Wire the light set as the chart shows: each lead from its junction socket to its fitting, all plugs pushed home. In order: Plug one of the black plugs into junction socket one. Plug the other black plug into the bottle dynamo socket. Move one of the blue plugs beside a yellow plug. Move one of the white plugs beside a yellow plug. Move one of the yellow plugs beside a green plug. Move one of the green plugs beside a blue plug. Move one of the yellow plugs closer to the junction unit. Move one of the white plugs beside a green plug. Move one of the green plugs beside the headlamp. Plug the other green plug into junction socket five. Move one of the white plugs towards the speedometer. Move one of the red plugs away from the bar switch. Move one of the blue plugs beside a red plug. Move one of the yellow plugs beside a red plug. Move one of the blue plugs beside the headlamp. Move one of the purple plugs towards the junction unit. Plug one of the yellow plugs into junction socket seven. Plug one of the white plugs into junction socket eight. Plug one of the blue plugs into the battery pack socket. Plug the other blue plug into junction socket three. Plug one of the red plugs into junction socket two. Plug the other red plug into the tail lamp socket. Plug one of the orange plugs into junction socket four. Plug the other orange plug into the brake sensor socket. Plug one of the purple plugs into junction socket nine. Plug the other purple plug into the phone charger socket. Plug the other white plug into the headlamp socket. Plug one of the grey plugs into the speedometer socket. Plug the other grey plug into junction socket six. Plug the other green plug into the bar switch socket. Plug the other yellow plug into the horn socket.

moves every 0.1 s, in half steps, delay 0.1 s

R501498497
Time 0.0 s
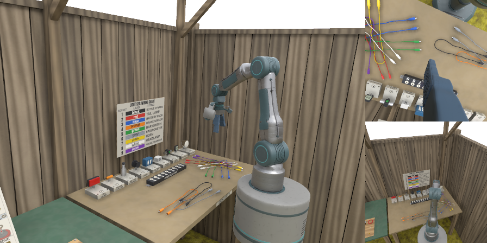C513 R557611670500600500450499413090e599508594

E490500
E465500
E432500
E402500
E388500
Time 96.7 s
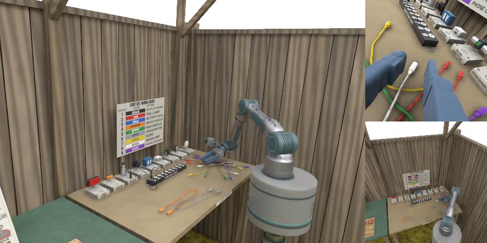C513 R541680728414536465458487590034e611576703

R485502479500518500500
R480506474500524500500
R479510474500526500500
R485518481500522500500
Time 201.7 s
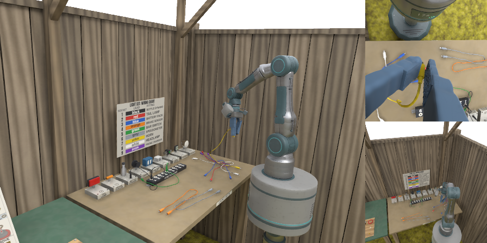C513 R583614666501595470422482440010e631505619

R491520489478522492500
R480532488471526491500
R475538487471526494500
R474540486472528496500
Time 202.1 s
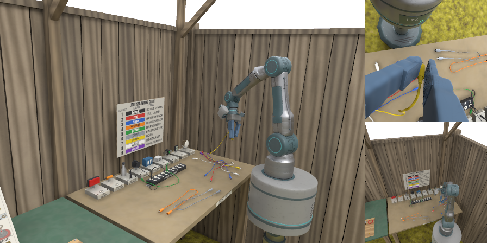C513 R580619664500589455413478456010e625507628

R473540484473528494500
R471540485474528494500
R468540488473528497500
R469540487473528499500
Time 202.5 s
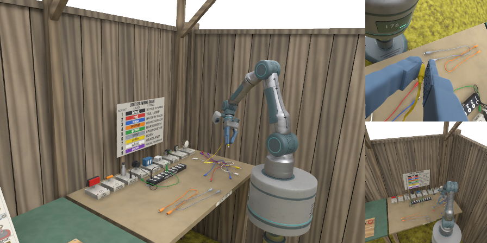C513 R574628662493578438405475479010e617512642

R469542486474530500500
R469542487476532500500
R468540489477532500500
R468540489478532500500
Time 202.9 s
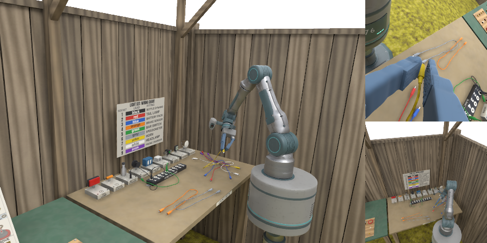C513 R567638660479565427403474505010e611519655

R468542489478532500500
R466542489480532501500
R466542489482534503500
R467542490482536503500
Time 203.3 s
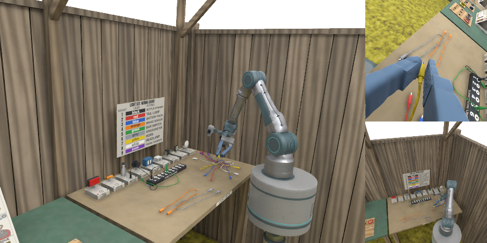C513 R559647659461553425408477531010e606528667

R466542491484536502500
R465544493486536503500
R465544492488536502500
R467544492487538502500
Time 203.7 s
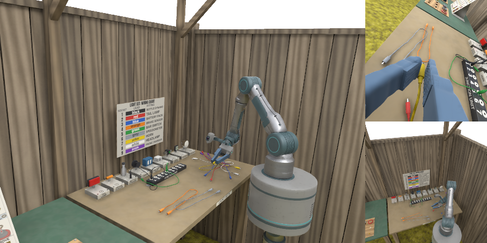C513 R552657658441543432420481557010e603537676

R467542493489538502500
R466544494491538502500
R464544494493538503500
R464546494493540503500
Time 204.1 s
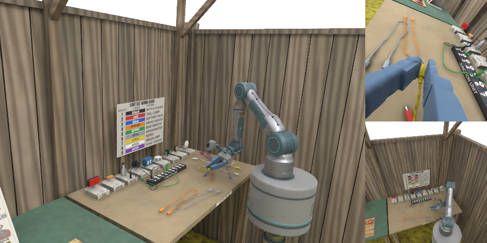C513 R544667657424537447439485578010e599547683

R467546494496540501500
R470546495498538500500
R474542497498536500500
R482540499500532500500
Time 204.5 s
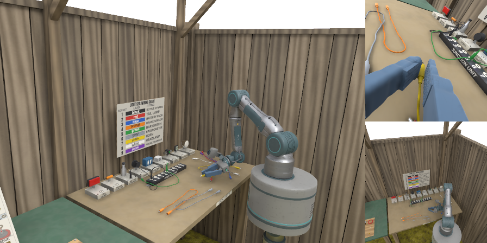C513 R537677656411535469463488592010e590559686

R488536500502528498500
R496532500502524498500
R500528500502520498500
R500520502502514500500
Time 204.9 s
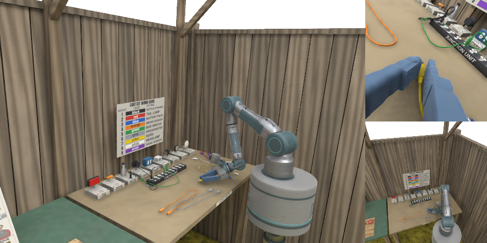C513 R535685657407536487482488598010e581570685

R500510500500510500500
hold
R501500498
hold
